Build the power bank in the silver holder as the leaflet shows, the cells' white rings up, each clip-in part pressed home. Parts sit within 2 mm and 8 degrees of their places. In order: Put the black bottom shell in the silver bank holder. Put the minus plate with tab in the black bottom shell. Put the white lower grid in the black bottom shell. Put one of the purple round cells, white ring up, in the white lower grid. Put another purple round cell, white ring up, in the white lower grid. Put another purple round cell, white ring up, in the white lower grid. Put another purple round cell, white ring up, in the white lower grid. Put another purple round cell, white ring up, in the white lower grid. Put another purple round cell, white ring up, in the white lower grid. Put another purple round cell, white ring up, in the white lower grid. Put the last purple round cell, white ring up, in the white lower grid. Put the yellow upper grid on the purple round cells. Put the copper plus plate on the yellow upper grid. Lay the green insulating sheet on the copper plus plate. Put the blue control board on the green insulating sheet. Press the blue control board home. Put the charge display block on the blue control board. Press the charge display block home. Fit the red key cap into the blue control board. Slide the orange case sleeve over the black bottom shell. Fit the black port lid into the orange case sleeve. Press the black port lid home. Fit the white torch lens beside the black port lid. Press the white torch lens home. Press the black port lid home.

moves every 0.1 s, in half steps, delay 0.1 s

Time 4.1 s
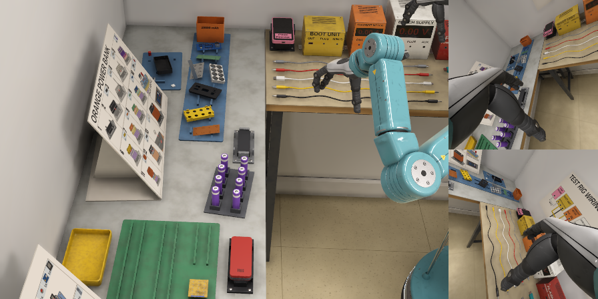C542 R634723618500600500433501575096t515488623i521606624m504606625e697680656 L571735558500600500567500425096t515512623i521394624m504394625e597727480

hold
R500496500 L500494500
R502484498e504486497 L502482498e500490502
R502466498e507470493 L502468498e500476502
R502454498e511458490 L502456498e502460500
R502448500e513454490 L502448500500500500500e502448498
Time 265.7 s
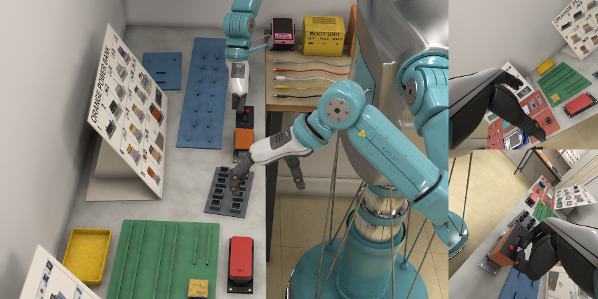C542 R512765583501600507490507401001t518534607i519556608m506545563e537685663 L522705452500600500600500505096t515512623i521394624m504394625e602693423

R500508500
R498508500
R500506500
R500506500
hold
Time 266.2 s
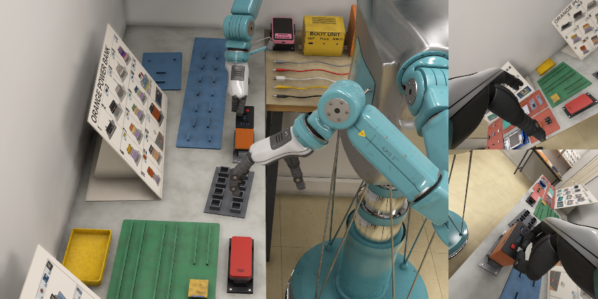C542 R512767583501600507490507401001t518534607i519556608m506545563e537686663 L522705452500600500600500505096t515512623i521394624m504394625e602693423

R500504500
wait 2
R500502500
R500500500t500503499i501496498
Rt500501499i500499499
Rt500499500i500501500
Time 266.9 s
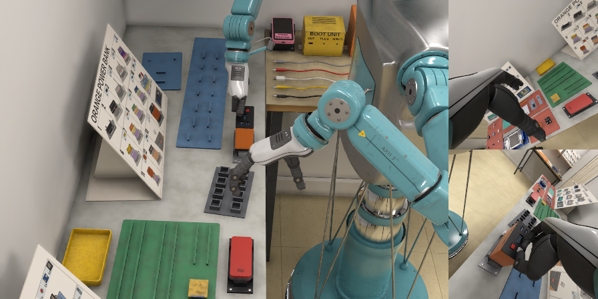C542 R512767583501600507490507401001t518534607i519555608m506545563e537686663 L522705452500600500600500505096t515512623i521394624m504394625e602693423

Rt500498500i500502500
Rt500497500i500502500
Rt500495500i499507500m500499503
Rt500497500i499507500m500499507
Rm500498507
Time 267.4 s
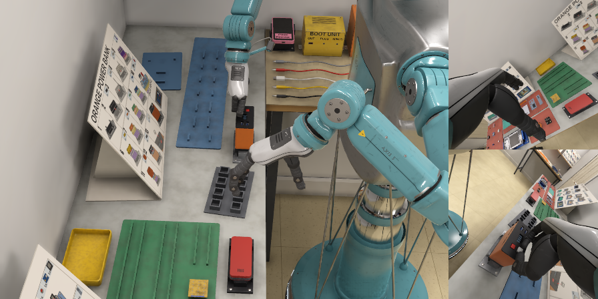C542 R512767583501600507490507401007t518530606i519560608m506544564e537686663 L522705452500600500600500505096t515512623i521394624m504394625e602693423

R500498500m500500506
R500490498t500501500m500500505
R501482496498498500500
R502486490492494501500
R504496485488490500500m500500501
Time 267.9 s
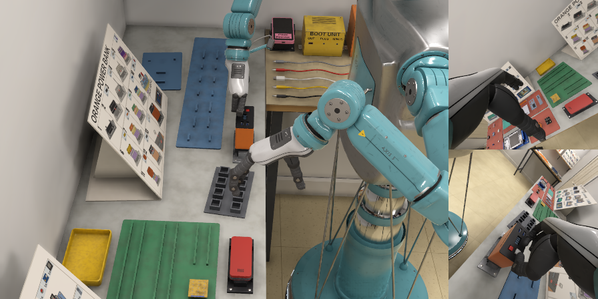C542 R512765582500600505492505400009t518530606i518564608m506543573e537686663 L522705452500600500600500505096t515512623i521394624m504394625e602693423

R504508487492490499500
R503514491496494501500
R499514496e495504493
R500514500498500500500
R500514500
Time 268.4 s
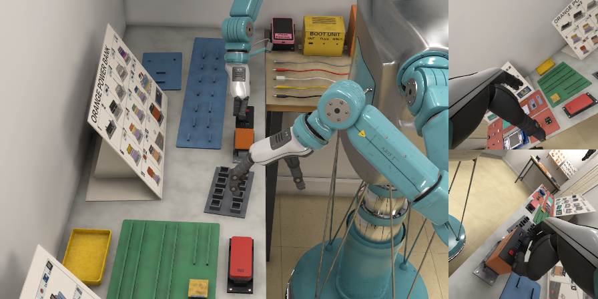C542 R513767579500600500497500400008t518530606i518564608m506543574e537688663 L522705452500600500600500505096t515512623i521394624m504394625e602693423

R500518500t499500501
R502518500
R502518500
Rt499499503
hold
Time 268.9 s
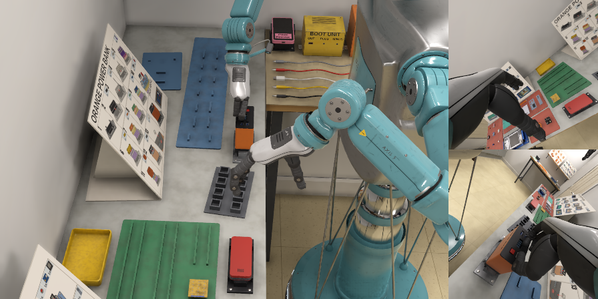C542 R513768580499600500496500400008t518531604i518564608m506543574e537689663 L523705452500600500600500505096t515512623i521394624m504394625e602693423

Rt499498504
hold
Rt499497505
R500510498
R500504498t498497505
R500500500
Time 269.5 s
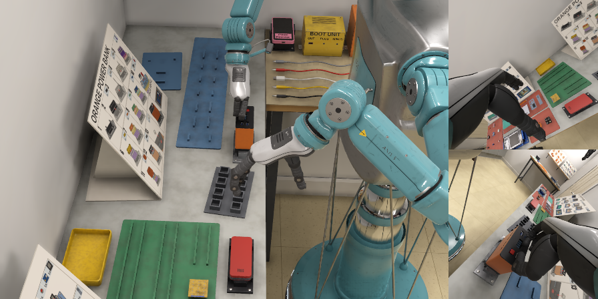C542 R513767580500600500496500400009t518530606i518564608m506543574e537688663 L523705452500600500600500505096t515512623i521394624m504394625e602693423

R500496500
R500486502
R500474502t499496501i499502500
R501462504t500493499i499508500
R501454508t499489499i498513499
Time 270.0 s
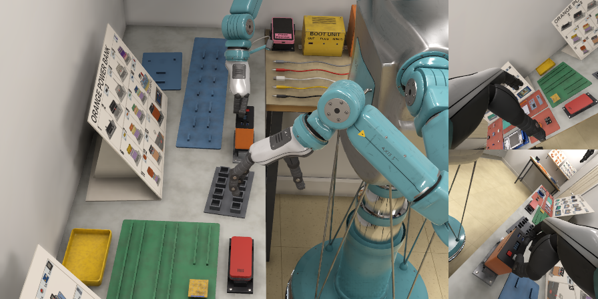C542 R513763580500600500496500400012t516527609i518565608m506543574e538686664 L522705452500600500600500505096t515512623i521394624m504394625e602693423

R501446520t499487500i498514502e517472520
R501444532t499491501e527470530
R501452532
R500464524
R502482512
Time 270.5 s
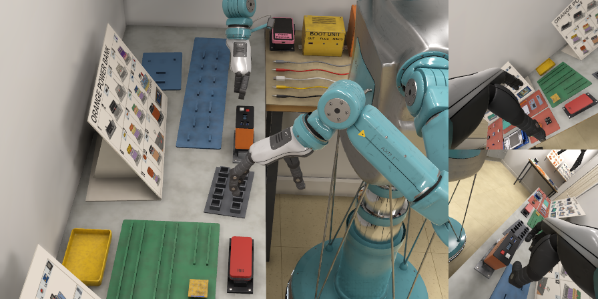C542 R513750586499600500496500400033t515514610i515580610m506543574e544681671 L522705452500600500600500505096t515512623i521394624m504394625e602693423

R501494504
hold
hold
R499510494t501502497i501497497
R498520490t501508497i501492498
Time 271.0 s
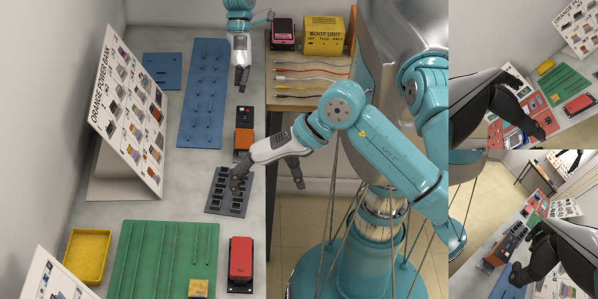C542 R513749587500600500497500400033t515514609i516580610m506543574e544681671 L522705452500600500600500505096t515512623i521394624m504394625e602693423

R500526488t502512497i502488498
R500526488t501511499i501489500
R500526486t501510500i501495500
R498524486t501506500i501495500
R498524488t499496500i500499499
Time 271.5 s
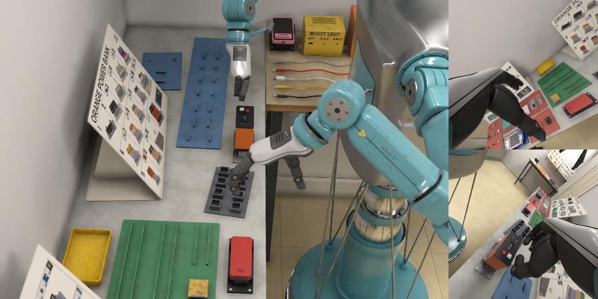C542 R513755583500600500497500400012t517528607i517567608m506543574e541683668 L522705452500600500600500505096t515512623i521394624m504394625e602693423

R500524488t499495499i500495499m500500498
R500526488t500498500i500498500m500500501
R500526488t501503500
R500526490t501504500e490502487
R499524492t500500499i500499500m500501500e490504485
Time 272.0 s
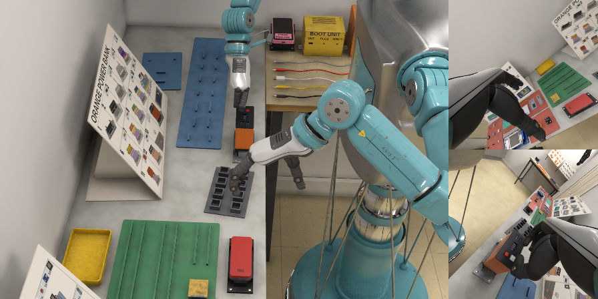C542 R513762580500600500496500400011t517527607i518564608m506543574e538686664 L522705452500600500600500505096t515512623i521394624m504394625e602693423

R499524496t500502499i500497499m500501498
R500524500t500500499i500499500m500501500
R500520500t500502500i500498499m500500499
R500518500t500502501i500502501m500500501
R500516500i500501500
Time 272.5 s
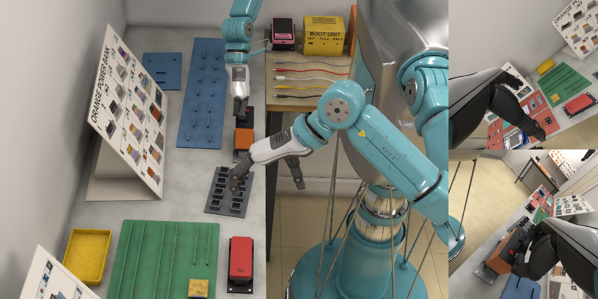C542 R513767580500600500496500400009t517529605i518562607m506544573e537689663 L522705452500600500600500505096t515512623i521394624m504394625e602693423

R502520500t500501500
R502522500t501500501
R502522500
Rt501498504i500501501
hold
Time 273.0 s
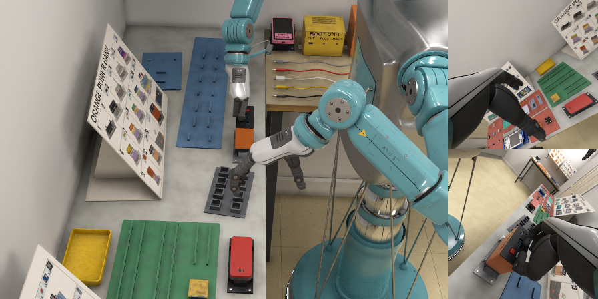C542 R512768580499600500496500400007t517532603i518563607m506544574e537689663 L523705452500600500600500505096t515512623i521394624m504394625e602693423

Rt500497505i499501501
hold
Rt500497506
R502512500t500496506i499502501
R502504500
R502498500t501495507i500501500
R502492502i500499500
R502480502
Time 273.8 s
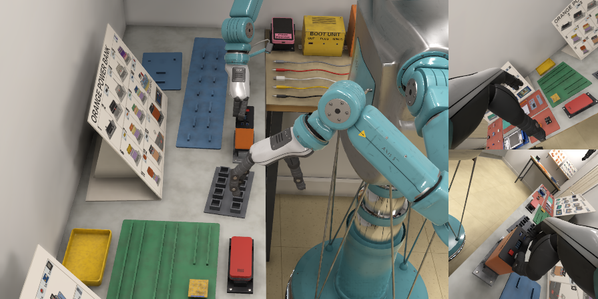C542 R513767579500600500497500400009t518531608i517565608m506544574e537688663 L522705452500600500600500505096t515512623i521394624m504394625e602693423

R502470502500502498500t500496503
R500472500500512500500t500500498e505472507
R500482498500522500500t500503496e502470502
R502490498500532500500
R504494497500536500500
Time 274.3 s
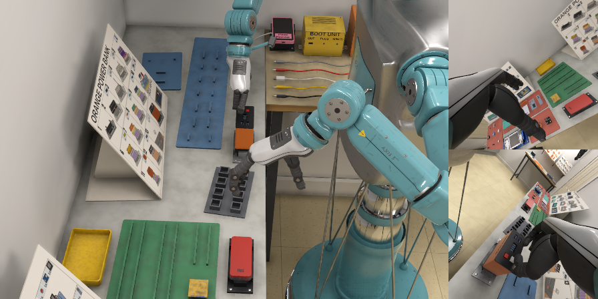C542 R513761579500600500485500401010t518529608i518564608m506544574e538682664 L522705452500600500600500505096t515512623i521394624m504394625e602693423

R504494497500538500500
R502494498500540500500t499500499
R501494496500540500500
R501494496498540500500
R502494498498540500500
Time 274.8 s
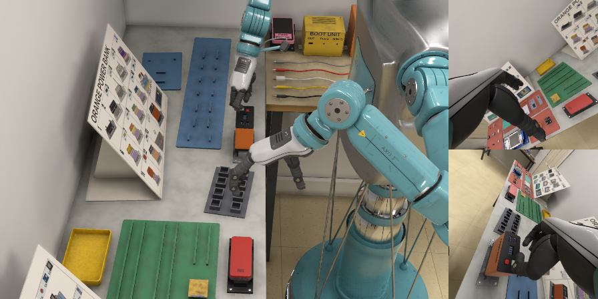C542 R514759579500600501452501412009t517530606i518564608m506544574e539685666 L522705452500600500600500505096t515512623i521394624m504394625e602693423

R502494498500540500500
R502494498500538500500
R503494495500538502500
R503494495500538500500
R504494497500538500500e485506480
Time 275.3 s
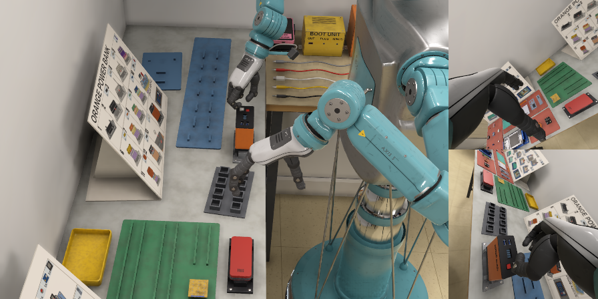C542 R514758578500600500424500435009t517530606i518564608m506544574e538690664 L522705452500600500600500505096t515512623i521394624m504394625e602693423

R502494498500538500500
R502494498500540500500
R504494497500540500500
R504494497500538500500
R501494496500538500500
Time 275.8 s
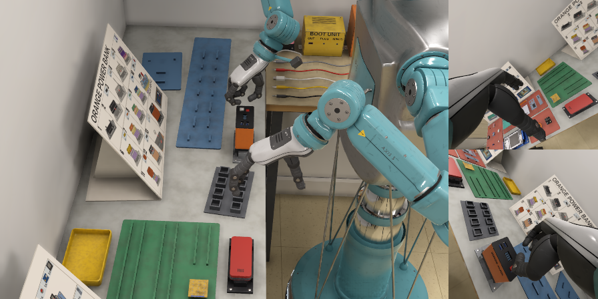C542 R515756577500600500406500466009t517530606i518564608m506544574e534693657 L522705452500600500600500505096t515512623i521394624m504394625e602693423

R501494496500538500500
R502496498500536502500
R502496498502534502500e482504462
R502496500502526500500
R502496498500516500500
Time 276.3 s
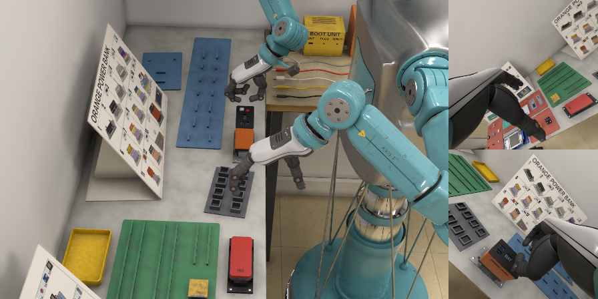C542 R515755577500600500400500498009t517530606i518564608m506544574e529695649 L522705452500600500600500505096t515512623i521394624m504394625e602693423

R502500500500508500500
R500500500
hold
hold
Rt500500501i500501501m500500501
Rt501493509i499509511m499501509
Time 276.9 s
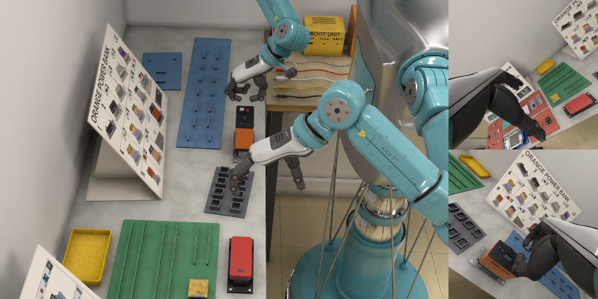C542 R516754577500600500400500503010t517530606i518564608m506544574e529695647 L522705452500600500600500505096t515512623i521394624m504394625e602693423

Rt501480517i499523517m498511533
Rt499467516i502535514m497540547
Rt497468509i506531505m500560540
Rt499477501i506515500m502551519
Rt499488498i505504499m503528503
